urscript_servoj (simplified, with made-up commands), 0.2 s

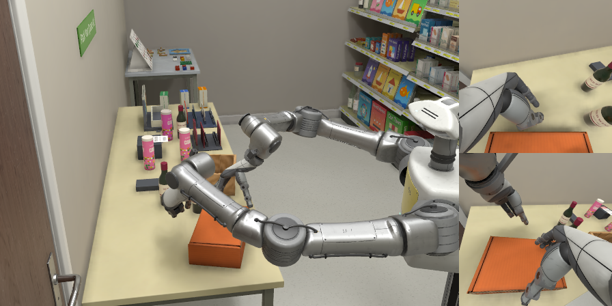R joints 91 38 -62 86 -111 84 -89, 662 36 150, -4 36 -93, 94 -29 -15, 104, tips 9 -10 133, 25 112 135, 7 113 135, -11 113 131. L joints 81 38 -49 53 -105 74 -116, 816 78 135, -8 -58 -81, -88 -34 32, 5, tips 16 -36 134, 17 -67 137, 7 -47 80, -11 -44 71. Torso joints 543. Base. Camera 373 1322 907, 21 -89 -41, -98 -22 -1
right: servoj([1.5934, 0.6716, -1.0797, 1.5091, -1.9339, 1.4593, -1.5489])
right: rq_move(0)
right: set_thumb([0.009, -0.010, 0.133])
right: set_index([0.025, 0.112, 0.135])
right: set_middle([0.007, 0.113, 0.135])
right: set_ring([-0.011, 0.113, 0.131])
left: servoj([1.4174, 0.6564, -0.8467, 0.9211, -1.8409, 1.2887, -2.0254])
left: rq_move(243)
left: set_thumb([0.016, -0.036, 0.134])
left: set_index([0.017, -0.067, 0.137])
left: set_middle([0.007, -0.047, 0.080])
left: set_ring([-0.011, -0.044, 0.071])
set_torso([0.543])
set_base([0.000, 0.000, 0.0000])

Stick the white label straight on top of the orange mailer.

right: servoj([1.5916, 0.6723, -1.0799, 1.5076, -1.9338, 1.4575, -1.5511])
right: set_thumb([0.009, -0.009, 0.133])
right: set_index([0.025, 0.113, 0.135])
right: set_ring([-0.012, 0.112, 0.132])
left: servoj([1.4179, 0.6532, -0.8475, 0.9161, -1.8416, 1.2878, -2.0273])
left: rq_move(244)
set_base([0.002, -0.004, 0.0074])
